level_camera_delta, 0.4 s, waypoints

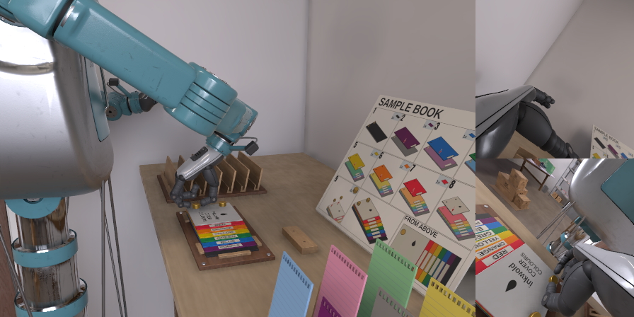R -95 354 924, -1 100 1, -94 0 -33, 10, tips 17 29 107, 18 64 107, 6 44 74. L -154 143 1241, 75 6 -66, -63 34 -70, 96, tips 15 12 123, 21 -106 124, 4 -106 125. Base. Camera 384, 0 25 97, 100 1 0

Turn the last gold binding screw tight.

R499502499499408499500t500500500i500500500m500500500 L500500500 B499500500
